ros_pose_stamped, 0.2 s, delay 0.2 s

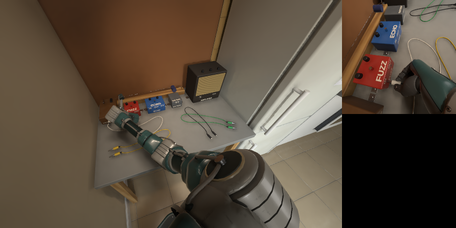R 684 -273 44, 69 -3 -73, -48 -77 -42, 0, tips 13 36 125, 16 58 126, 6 45 63, -10 43 56, -22 42 51. Base. Head -46 47. Camera 107 -59 684, 47 -49 -74, -72 -69 0
pose: {position: {x: 0.6844, y: -0.2725, z: 0.0443}, orientation: {x: -0.873, y: 0.320, z: -0.351, w: 0.112}}
gripper: {position: 0.0000}
thumb: {thumb_x: 0.0129, thumb_y: 0.0365, thumb_z: 0.1248}
index: {index_x: 0.0156, index_y: 0.0576, index_z: 0.1261}
middle: {middle_x: 0.0061, middle_y: 0.0452, middle_z: 0.0628}
ring: {ring_x: -0.0101, ring_y: 0.0426, ring_z: 0.0559}
little: {little_x: -0.0218, little_y: 0.0418, little_z: 0.0510}
base: {forward: 0.0000, left: 0.0000, turn_left: 0.000}
head: {pan: -0.804, tilt: 0.824}

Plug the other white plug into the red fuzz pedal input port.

pose: {position: {x: 0.6890, y: -0.2752, z: 0.0446}, orientation: {x: -0.872, y: 0.319, z: -0.354, w: 0.112}}
thumb: {thumb_x: 0.0134, thumb_y: 0.0357, thumb_z: 0.1248}
index: {index_x: 0.0157, index_y: 0.0585, index_z: 0.1262}
middle: {middle_x: 0.0061, middle_y: 0.0447, middle_z: 0.0628}
ring: {ring_x: -0.0105, ring_y: 0.0427, ring_z: 0.0558}
little: {little_x: -0.0212, little_y: 0.0409, little_z: 0.0516}
